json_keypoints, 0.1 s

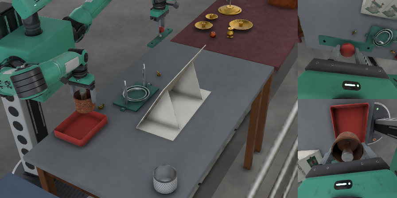R 323 -75 165, 1 -1 -100, -100 0 -1, 89. L 454 484 257, 0 0 -100, -13 -99 0, 47. Camera 1230 -1259 1212, -36 72 -59, 91 41 -5
{"right": {"points": [322.1, -74.4, 285.1, 377.2, -75.0, 165.4, 268.2, -75.5, 164.9]}, "left": {"points": [453.6, 484.2, 376.8, 449.3, 450.4, 257.0, 457.7, 516.8, 256.6]}}

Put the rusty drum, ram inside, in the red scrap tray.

{"right": {"points": [321.7, -75.2, 259.8, 371.5, -76.0, 139.9, 272.6, -76.4, 139.6]}, "left": {"points": [453.7, 484.8, 379.2, 449.9, 455.8, 259.4, 457.1, 512.5, 259.0]}}
